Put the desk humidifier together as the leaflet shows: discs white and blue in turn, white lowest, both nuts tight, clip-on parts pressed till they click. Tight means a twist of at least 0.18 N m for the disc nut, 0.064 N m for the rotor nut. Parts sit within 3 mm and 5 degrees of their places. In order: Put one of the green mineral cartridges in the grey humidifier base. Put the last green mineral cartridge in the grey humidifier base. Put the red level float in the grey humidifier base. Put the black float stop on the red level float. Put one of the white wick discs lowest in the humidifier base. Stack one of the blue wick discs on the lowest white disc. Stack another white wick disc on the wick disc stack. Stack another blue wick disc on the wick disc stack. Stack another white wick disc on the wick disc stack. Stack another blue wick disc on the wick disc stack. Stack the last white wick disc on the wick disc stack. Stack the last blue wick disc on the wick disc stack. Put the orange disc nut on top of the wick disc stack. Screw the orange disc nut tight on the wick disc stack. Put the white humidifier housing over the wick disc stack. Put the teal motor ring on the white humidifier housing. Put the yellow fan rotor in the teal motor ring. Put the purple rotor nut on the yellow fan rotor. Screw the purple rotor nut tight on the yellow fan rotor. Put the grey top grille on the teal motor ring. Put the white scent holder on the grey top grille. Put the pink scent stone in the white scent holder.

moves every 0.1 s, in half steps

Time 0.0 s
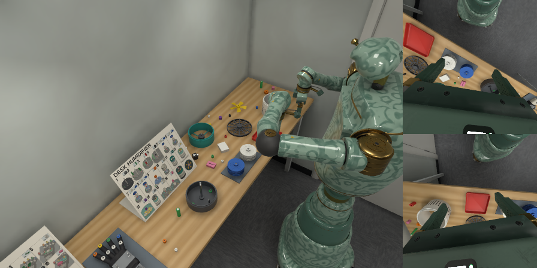C544 R618752551499600500468499405110e681728569 L571740488501600500468500405110e548677420

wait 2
R500500502502500500500
R499502508506498500500
R497506514508498501500
R495508518512498501500
R496508524516496501500
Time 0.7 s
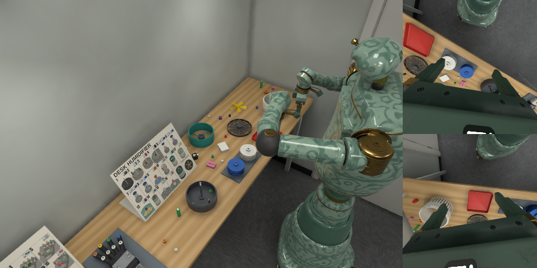C544 R617753554499600506469505405110e681727570 L571740488501600500468500405110e548677420

R496508530520494500500e500498502
R495510537524494498500
R495510542528492498500e498498502
R494506547532490498500e502500502
R496504548534488497500
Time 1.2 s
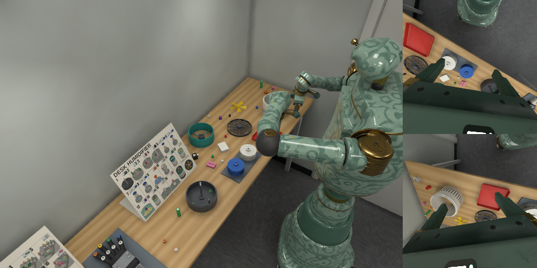C544 R615756565499596528475527407110e681727571 L571740488501600500468500405110e548677420

R494500555538486497500e502492506
R494496559542486495500e502494504
R494488559546484495500e500492506
R494480559550482492500e502492506
R496474556553482490500e500492506
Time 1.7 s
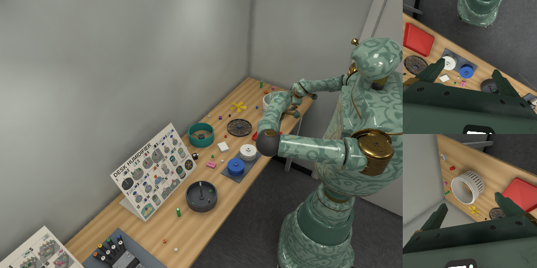C544 R614754580497578563490563423110e681724572 L571740488501600500468500405110e548677420

R494464553557480488500e500492506
R492454547561478485500e501490510
R491444539563476483500
R492438527565478483500e504490506
R491430515569478483500e504490506
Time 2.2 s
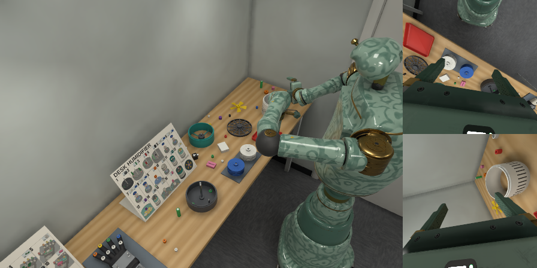C544 R612741592489533594512594468110e682722574 L571740488501600500468500405110e548677420

R488424499573476482500e505490508
R489420481575476482500e505490508
R489414463577478484500e503488508
R492412446579482488500e501488508
R495408428582482494500e497488508
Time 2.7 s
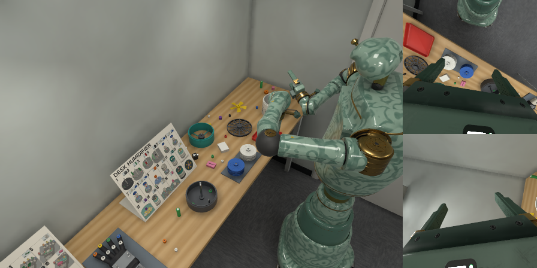C544 R609720586470470590526588539110e683719576 L571740488501600500468500405110e548677420

R497406412585484504500e493488511
R504408399587484513500e489490511
R513412385590486523500e483490511
R524422374593488533500e477490512
R536440367594488543500e473490512
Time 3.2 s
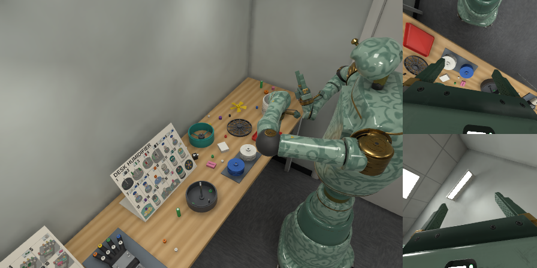C544 R611696558471411536510534593110e679716579 L571740488501600500468500405110e548676420

R546466362596488549500e469490514
R552496366596490553500e465488515
R555530373595490557500e465486515
R554564388595490559500e463484515
R545596410593492559500e465482515
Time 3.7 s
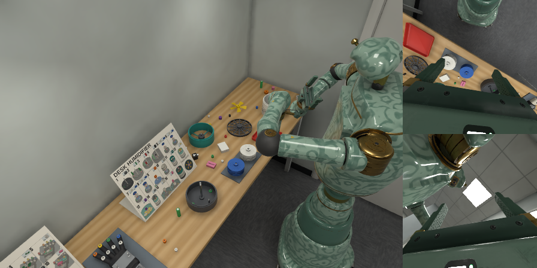C544 R625698524518414452506452588110e670713583 L571740488501600500468500405110e548677420

R533620437591492559500e467480513
R521638464589492559500e469478512
R506648496585492560500e469478512
R492652525583490558500e471478512
R478648552580488556500e475476510
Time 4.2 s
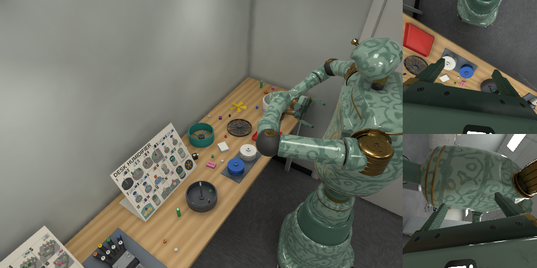C544 R629735517550492414540414532110e662708586 L571740488501600500468500405110e548677420

R466636577576488552500e477476510
R453624598576488550500
R445606615574486547500
R439584627569484543500
R436566635565484541500
